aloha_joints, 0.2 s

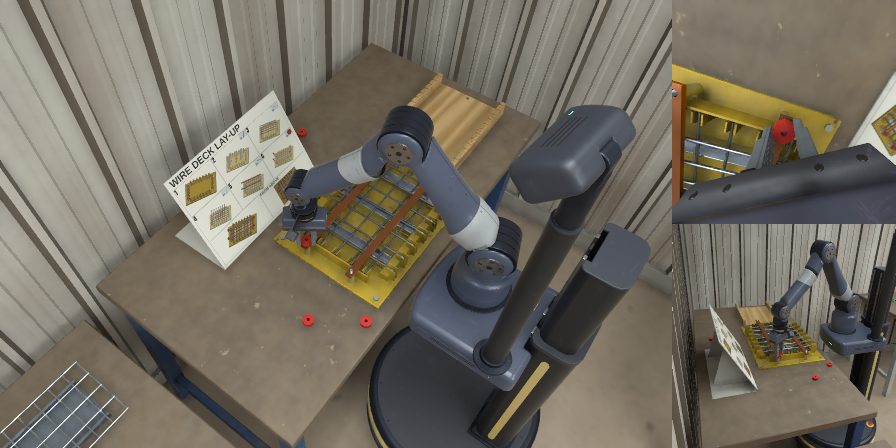R joints -19 45 87 0 48 -107, 500 149 913, 0 0 -100, 81 58 0, 29. Torso joints 551. Base. Camera -95 801 2220, 35 -46 -81, -80 -61 0
[-0.325, 0.783, 1.525, 0.001, 0.838, -1.870, 0.26, 0.551, 0.000, 0.000, 0.000]

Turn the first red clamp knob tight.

[-0.323, 0.783, 1.523, 0.002, 0.840, -1.654, 0.00, 0.551, 0.000, 0.000, 0.000]
